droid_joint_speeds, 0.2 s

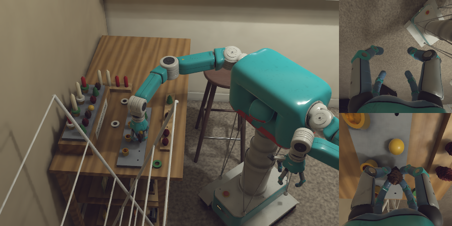R joints 80 47 -69 61 87 -88 -66, 603 -292 824, 1 0 -100, -11 99 0, 28, tips 0 -22 123, 21 0 122, 0 20 122, -20 0 122. L joints 57 91 -26 135 -68 102 -27, 306 337 964, -1 1 -100, 0 -100 -1, 70, tips 0 42 123, 41 0 123, 0 -41 123, -42 0 123. Torso joints 337. Base. Camera 1155 726 2100, -42 -58 -70, -81 58 0

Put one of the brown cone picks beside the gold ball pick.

[-0.02, -0.01, 0.00, -0.01, -0.01, 0.02, 0.00, 0.90, 0.000, 0.000, 0.000, 0.000, 0.000, 0.000, 0.000, 0.000, 0.000, 0.000, 0.000, 0.000, 0.00, 0.00, 0.00, 0.00, 0.00, 0.00, 0.00, 0.44, 0.000, 0.000, 0.000, 0.000, 0.000, 0.000, 0.000, 0.000, 0.000, 0.000, 0.000, 0.000, 0.000, 0.000, 0.000, 0.00]
